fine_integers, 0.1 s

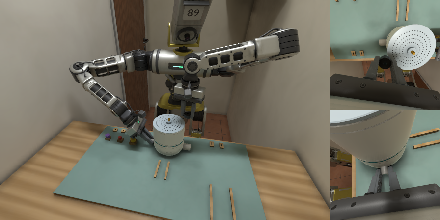R 336 -98 40, 2 67 -74, 100 -2 1, 17. L 325 59 200, 0 1 -100, -27 -96 -1, 29. Base. Camera 915 73 583, -83 -15 -53, -19 98 1
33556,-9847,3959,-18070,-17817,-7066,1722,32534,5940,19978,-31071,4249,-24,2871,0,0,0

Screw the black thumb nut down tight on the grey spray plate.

33503,-9900,3682,-18094,-17840,-6978,0,32285,991,21078,-31305,2897,-76,139,-6,-1,-1
